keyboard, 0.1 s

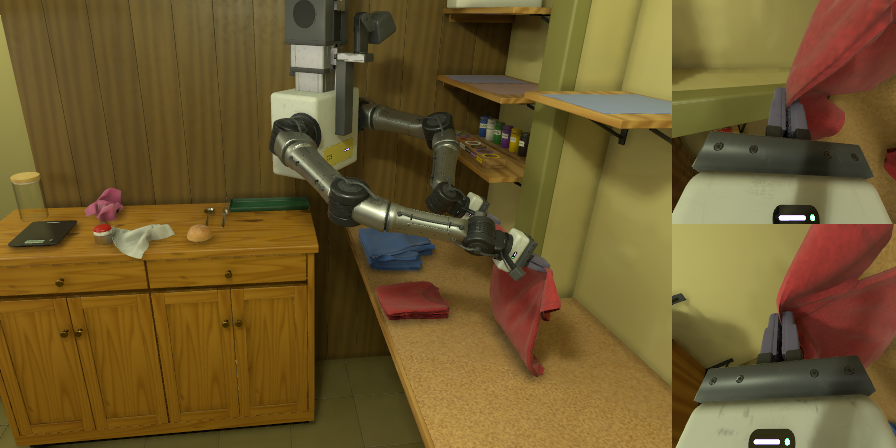R 505 548 1062, 91 41 -2, -41 91 -3, 3. L 468 549 1327, 91 41 2, -41 91 -4, 3. Base. Camera 891, 1 39 92, 100 -2 0

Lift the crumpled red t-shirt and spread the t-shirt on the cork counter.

R> a12 f13 s2 j1 x1 L> a12 f13 s2 j1 z2
